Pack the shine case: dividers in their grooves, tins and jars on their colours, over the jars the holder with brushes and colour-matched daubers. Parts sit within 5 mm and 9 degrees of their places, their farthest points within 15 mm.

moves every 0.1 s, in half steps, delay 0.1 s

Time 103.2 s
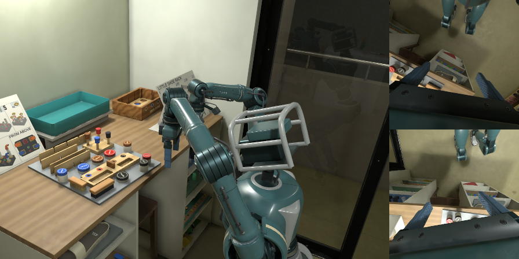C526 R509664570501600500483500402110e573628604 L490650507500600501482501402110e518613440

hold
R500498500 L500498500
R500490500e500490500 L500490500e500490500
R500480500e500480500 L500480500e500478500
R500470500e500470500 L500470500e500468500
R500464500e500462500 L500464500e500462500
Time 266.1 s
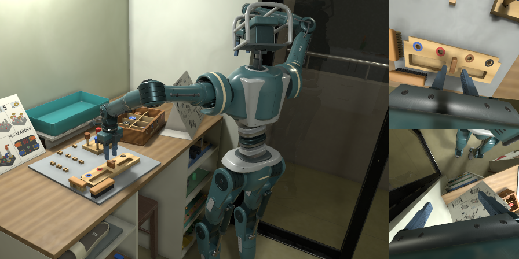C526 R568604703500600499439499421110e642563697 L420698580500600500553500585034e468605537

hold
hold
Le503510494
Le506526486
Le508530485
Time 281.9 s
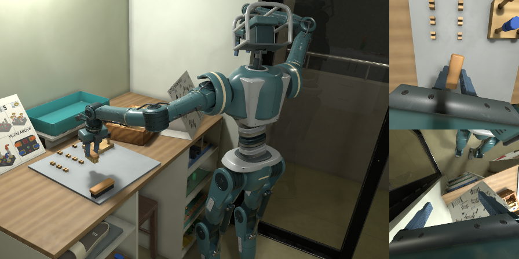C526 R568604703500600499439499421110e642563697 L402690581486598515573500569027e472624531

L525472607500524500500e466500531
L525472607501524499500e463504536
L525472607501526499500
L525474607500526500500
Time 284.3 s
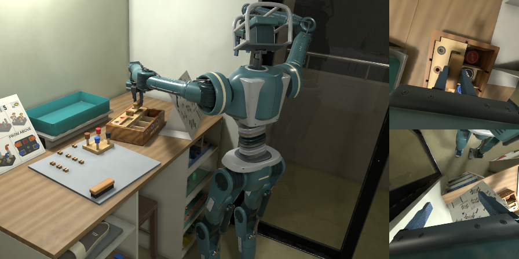C526 R568604703500600499439499421110e642563697 L433684711506598520596500472027e454624629

L499516501500500500500
hold
hold
hold
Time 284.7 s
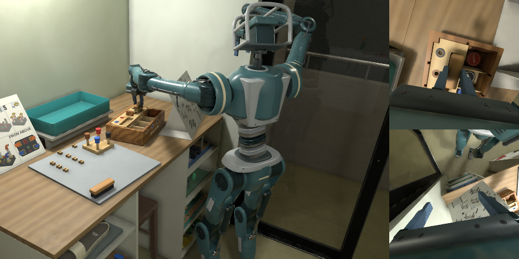C526 R568604703500600499439499421110e642563697 L433686711506598520596500472027e454625630

L499504499
L497510500499502499500
L497514500
L501512501
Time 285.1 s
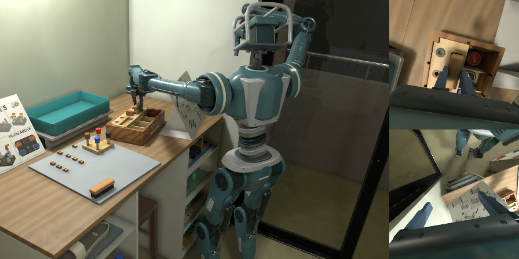C526 R568604703500600499439499421110e642563697 L432688711507598520596499471027e455626631

L500510500
L500510500
L500514500
L500516500
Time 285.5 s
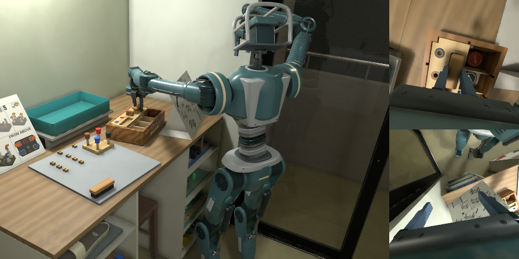C526 R568604703500600499439499421110e642563697 L432690711507598520596499472027e455627631

L500516500
L500514500
L501512499
L500510500
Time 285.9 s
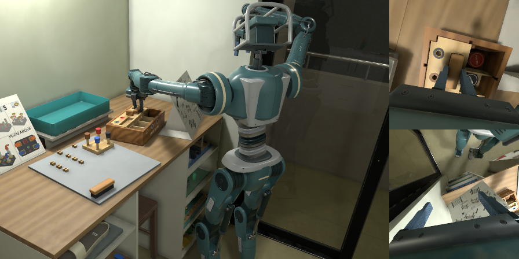C526 R568604703500600499439499421110e642563697 L432694711507598519596499472027e456629631

L500506500
hold
hold
L500506500500500500513
hold
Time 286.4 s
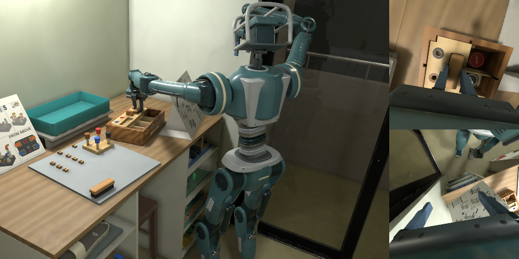C526 R568604703500600499439499421110e642563697 L432694711507598520596499472029e456629631

hold
hold
L500490500
L500478500
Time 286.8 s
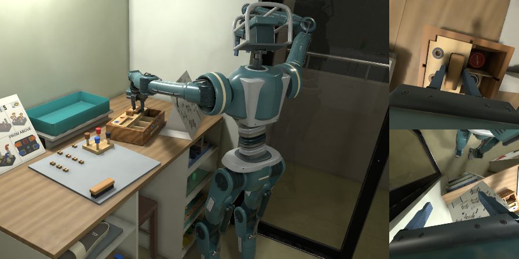C526 R568604703500600499439499421110e642563697 L433694711507598520596499472040e456629631

L498462486
L496450463499502501500
L495448435497504500500
L494460411497504500500
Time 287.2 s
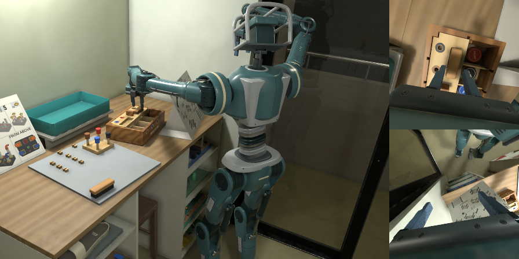C526 R568604703500600499439499421110e642563697 L432684704506598519595500470040e451623622

L492474393496504501511
L491484386496506501500
L494490386494506500500e484484393
L494494386494506500500
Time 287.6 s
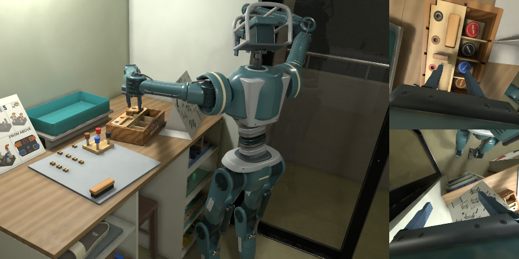C526 R568604703500600499439499421110e642563697 L430680681506599516594500467051e444620599

L493496388
L491500386497506500500
L491502386496506501500
L491502386494506503500
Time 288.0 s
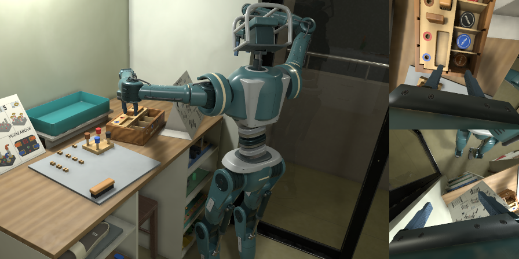C526 R568604703500600499439499421110e642563697 L428680657505599514593500463051e445620577

L493502388496506501500
L493506388494506500500
L491508389494506500500
L491508389496506501500
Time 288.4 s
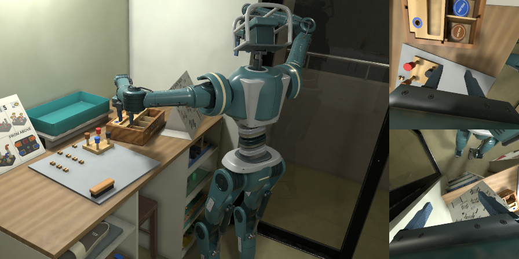C526 R568604703500600499439499421110e642563697 L427681633505599510591500459051e451622557

L493508388496504501500
L493510388496504501500
L491512389496506501500
L491512389496506501500
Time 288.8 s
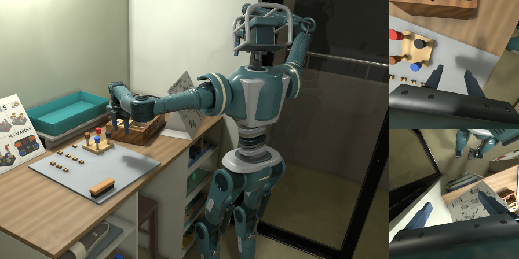C526 R568604703500600499439499421110e642563697 L425683609504600508590500456051e462623541

L491512389496506501500e558506442
L491514389494506503500e556510449
L491516389
L491518389496504501500
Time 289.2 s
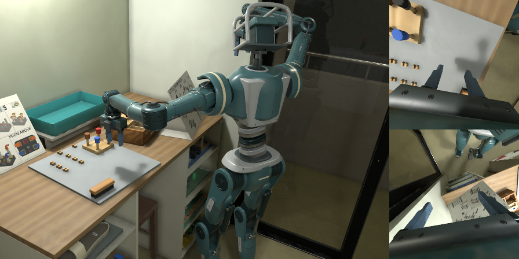C526 R568604703500600499439499421110e642563697 L423686585503600505588500452051e474624529

L491518389496506501500
L492520391496506504500e547500471
L492522391496506504500e547508474
L491526392
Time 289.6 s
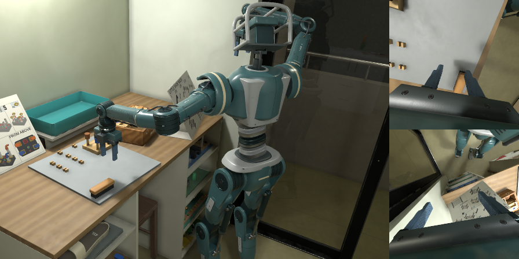C526 R568604703500600499439499421110e642563697 L422691561501600502586500448051e485625522

L492528402496504501500
L493530418496504501500
L496526442
L497524464499502501500
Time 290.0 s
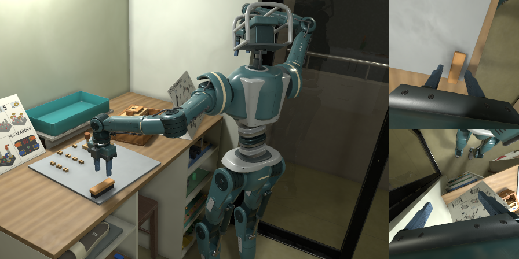C526 R568604703500600499439499421110e642563697 L420697544500600501584500446051e489625520

L499516484e504512499
L499508496e500506500
Le500500500
hold
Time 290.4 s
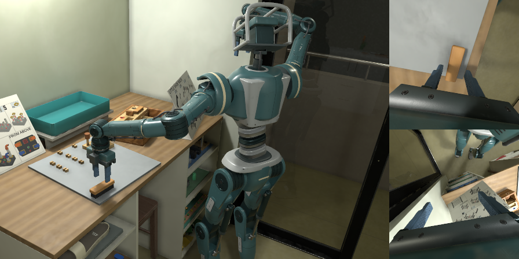C526 R568604703500600499439499421110e642563697 L420699541500600500584500446051e490626520

hold
L500510500
L500522500
L500532500500502500500
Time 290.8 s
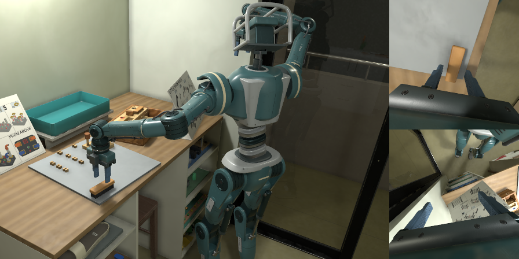C526 R568604703500600499439499421110e642563697 L420701541500600500584500446051e489626520

L500538500
L500534500e491516505
L500524500
hold
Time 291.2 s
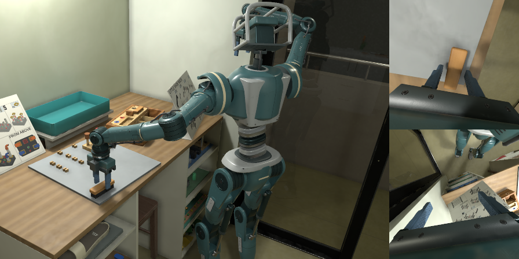C526 R568603703500600499439499421110e642562697 L420708541500600500584500445051e488628521

hold
L500500500
L500500500500500500460
L500500500500500500460
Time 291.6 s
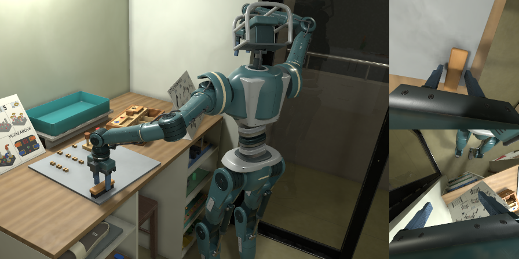C526 R568604703500600499439499421110e642562697 L420708541500600500584500445048e488628521

L500500500500500500460
L500500500500500500461
hold
hold
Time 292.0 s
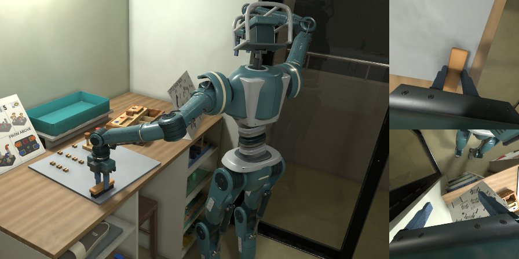C526 R568604703500600499439499421110e642562697 L420708541500600500584500445033e488628521

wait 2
L500488503
L499474511500498500500
L500464538500496500500
L501460567500496500500
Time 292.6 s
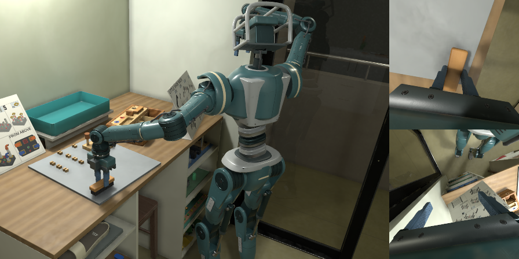C526 R568604703500600499439499421110e642562697 L420704545500600500584500446033e488627521

L503460589500496500500e475492512
L502464601500494500500e471500516
L501470605500492500500e461502522
L501472608501494499500
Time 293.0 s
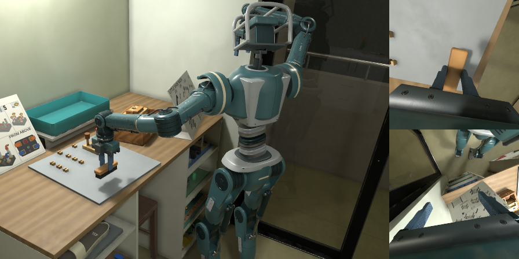C526 R568603703500600499439499421110e642562697 L420696565499600500587500450033e481626524

L503476608501494499500
L503476608500494500500
L502480606500492500500
L501480608500492500500
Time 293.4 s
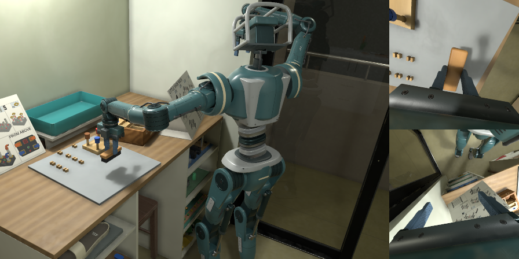C526 R568604703500600499439499421110e642563697 L421691588500600499589500454033e470624533

L501482608500494500500
L502482609503494500500
L502484609503494500500
L501484608500494500500
